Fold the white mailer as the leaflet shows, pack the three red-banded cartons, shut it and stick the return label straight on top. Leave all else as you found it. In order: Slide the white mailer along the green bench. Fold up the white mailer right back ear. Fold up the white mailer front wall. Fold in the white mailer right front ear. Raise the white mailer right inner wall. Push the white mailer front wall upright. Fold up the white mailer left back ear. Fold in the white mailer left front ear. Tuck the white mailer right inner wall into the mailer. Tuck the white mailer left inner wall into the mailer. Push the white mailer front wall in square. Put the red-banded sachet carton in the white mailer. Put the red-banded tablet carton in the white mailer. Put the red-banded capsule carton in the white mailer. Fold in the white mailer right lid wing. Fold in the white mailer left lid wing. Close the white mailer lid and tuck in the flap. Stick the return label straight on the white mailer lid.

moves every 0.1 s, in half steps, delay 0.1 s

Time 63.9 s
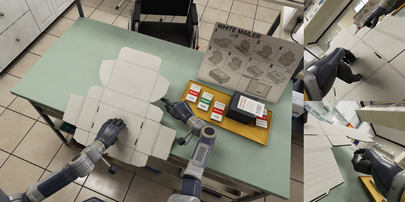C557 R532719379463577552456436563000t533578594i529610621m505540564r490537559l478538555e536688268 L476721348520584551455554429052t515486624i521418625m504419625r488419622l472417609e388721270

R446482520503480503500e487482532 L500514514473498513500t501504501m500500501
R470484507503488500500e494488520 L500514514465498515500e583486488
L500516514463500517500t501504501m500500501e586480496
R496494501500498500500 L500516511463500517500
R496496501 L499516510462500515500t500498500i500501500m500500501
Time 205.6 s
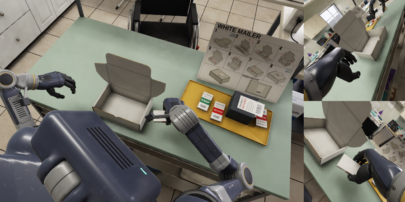C557 R524692355496600504498496600045t515517624i521577625m504577625r488576621l473574609e583687296 L422689378523597512415526454033t515478624i521429625m504429625r487429622l473427609e400707320

R402508549497530497500e409466593
R402506549499530499500e402466580
R402506549499530499500
R404508548499526499500
R404518545500518500500
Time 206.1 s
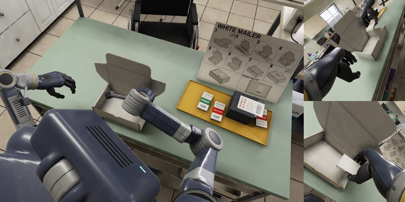C557 R497694369499600500527500596045t515517624i521577625m504577625r488576621l473574609e556678320 L422689378523597512415526454033t515478624i521429625m504429625r487429622l473427609e400707320

R411524538501510499500e415480522
R446516520
R484504504501500501500
R503500497
hold
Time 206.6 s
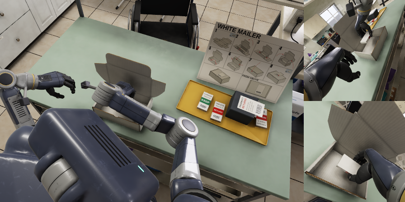C557 R478698377501600500537500593045t515517624i521577625m504577625r488576621l473574609e538673326 L421689378523597512415526454033t515478624i521429625m504429625r487429622l473427609e400707320

hold
hold
R500540497
R501580499
R503590497
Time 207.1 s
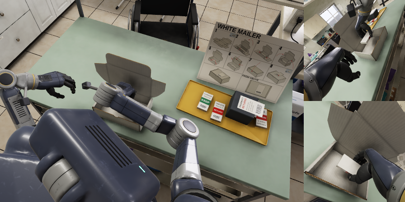C557 R479702377500600500536500593045t515517624i521577625m504577625r488576621l473574609e539675325 L422689378523597512415526454033t515478624i521429625m504429625r487429622l473427609e400707320

R503580497e509534483
R503558497e506520489
R503534497t499513498i500493499m501496500r500498500
R500514497t500504500i500498500m500499500r500499500
Rt500499500i500501500m500501500r500501500l500501500
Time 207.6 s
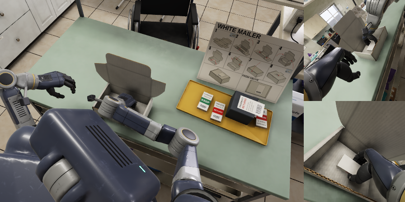C557 R479720377500600500536500593045t515517624i521577625m504577625r488576621l473574609e540684321 L422689378523597512415526454033t515478624i521429625m504429625r487429622l473427609e400707320

Rt500498500i500502500m500502500r500502500l500503500
Rt500497500i500503500m500503500r500503500l500504500
Rt500496500i500504500m500504500r500504500l500505500
Rt500489500i500509500m500509500r500509500l500512500
Rt500492500i500507500m500507500r500508500
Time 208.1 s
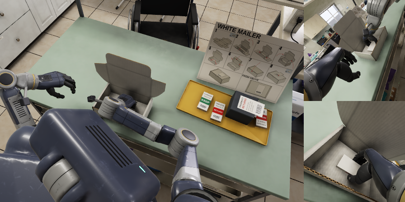C557 R479721377500600500536500593053t515513625i521581625m504581625r488580622l473578609e540684320 L422689378523597512415526454033t515478624i521429625m504429625r487429622l473427609e400707320

Rl500506500
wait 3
Rt500501500l500501500
hold
Rl500501500
R504498499l500501500
hold
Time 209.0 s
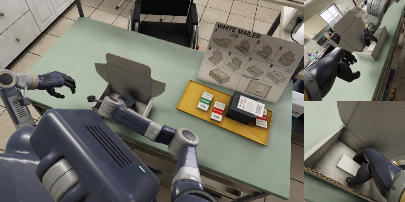C557 R479721377500600500536500593067t515506625i521587625m504587625r488588622l473590609e540684320 L422689378523597512415526454033t515478624i521429625m504429625r487429622l473427609e400707320

hold
R500500497
hold
R501474496
R501432490
R501402487
R503394486e494450525
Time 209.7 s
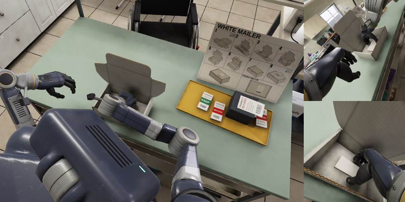C557 R479714376500600500536500593067t515506625i521587625m504587625r488588622l473590609e540682322 L422689378523597512415526454033t515478624i521429625m504429625r487429622l473427609e400707320

R517406480501494499500e515458518
R544430470501482499500e548480503
R569456462500472497500
R582480458501468496500
R584494457501466496500
